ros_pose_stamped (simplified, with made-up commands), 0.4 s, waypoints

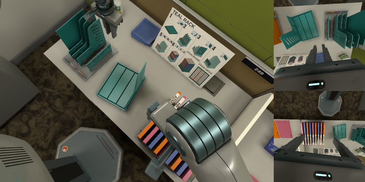R 490 -180 608, 0 0 -100, 0 100 0, 128. L 640 329 351, 0 1 -100, -22 97 1, 24. Camera 413 -141 1139, 17 21 -96, 77 -63 0
right_pose: {position: {x: 0.4905, y: -0.1802, z: 0.6082}, orientation: {x: 0.000, y: -1.000, z: 0.000, w: 0.001}}
right_gripper: {position: 0.1280}
left_pose: {position: {x: 0.6401, y: 0.3293, z: 0.3511}, orientation: {x: 0.113, y: -0.994, z: -0.004, w: 0.000}}
left_gripper: {position: 0.0242}

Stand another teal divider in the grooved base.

right_pose: {position: {x: 0.4903, y: -0.1791, z: 0.6085}, orientation: {x: 0.000, y: -1.000, z: 0.000, w: 0.001}}
left_pose: {position: {x: 0.6241, y: 0.4825, z: 0.3145}, orientation: {x: 0.067, y: -0.998, z: -0.006, w: -0.003}}
